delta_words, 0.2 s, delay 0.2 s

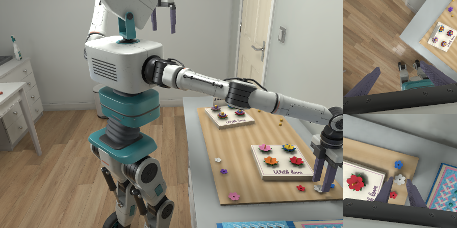R 502 678 739, 3 100 0, 14 0 -99, 42. L -51 279 1519, 0 100 0, 73 0 -69, 128. Base. Camera 1560, -2 46 89, 100 3 0

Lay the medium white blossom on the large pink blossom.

R down 5 tipaway 0 L right 0
